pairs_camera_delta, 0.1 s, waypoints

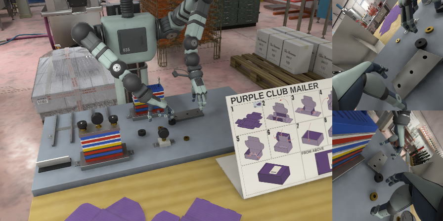R -25 32 1150, 4 87 50, 99 -11 10, 68, tips 13 -1 104, 20 80 105, 5 80 105, -8 34 55. L 141 -28 1246, 5 87 50, -32 -46 83, 73, tips 13 9 104, 17 -86 105, 5 -67 101, -8 -34 56. Base. Camera 648, -4 -87 -49

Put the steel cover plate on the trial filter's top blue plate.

R: position x=-1 y=+0 z=+0 rotation rx=-0.1 ry=+0.3 rz=+0.0 grip=+1 thumb thumb_x=+0 thumb_y=+0 thumb_z=+0 index index_x=+0 index_y=+0 index_z=+0 middle middle_x=+0 middle_y=+0 middle_z=+0 ring ring_x=+0 ring_y=+0 ring_z=+0 | L: position x=+1 y=-1 z=+1 rotation rx=-0.2 ry=-0.2 rz=-0.2 grip=-11 thumb thumb_x=+0 thumb_y=+2 thumb_z=-1 index index_x=-4 index_y=-3 index_z=-1 middle middle_x=+0 middle_y=+31 middle_z=-36 ring ring_x=+0 ring_y=+0 ring_z=+0 | base forward=+0 left=+0 turn_left=+0.0
